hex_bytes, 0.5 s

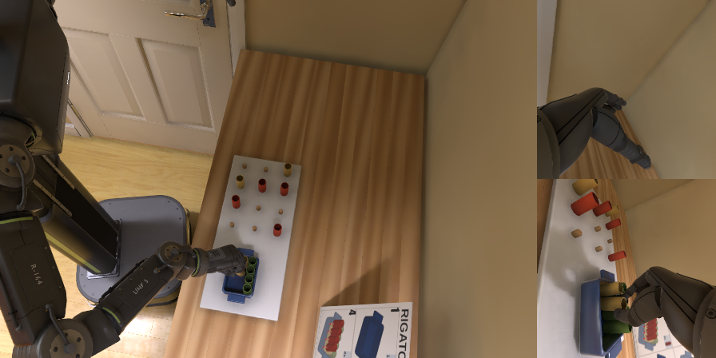R -54 1092 258, 42 86 -28, 79 -20 58, 9, tips 13 24 105, 13 54 106, 5 37 55, -9 35 49, -18 34 44. L -35 635 702, 79 34 -50, -46 -19 -87, 81, tips 13 10 103, 18 -89 104, 3 -89 105, -11 -90 102, -24 -88 86. Camera 1165, 2 91 42, 100 -2 0

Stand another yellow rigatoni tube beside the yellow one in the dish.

80180C808800800800FFF7FD7F280280080080080080A80E8038018117F97FE80F800800800800800800000800800800800800800800800800800800800800800800
